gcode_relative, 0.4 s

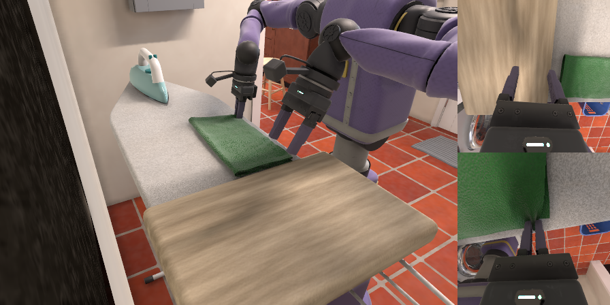R 227 -246 897, 14 -1 -99, -10 -99 0, 5. L 348 121 1018, 47 -3 -88, -7 -100 0, 48. Camera 649 479 1273, -40 -75 -52, -88 47 0

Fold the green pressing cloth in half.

T1 G91 G1 X0.0 Y0.2 Z2.1 A0.0 B0.0 C0.0 S6.7
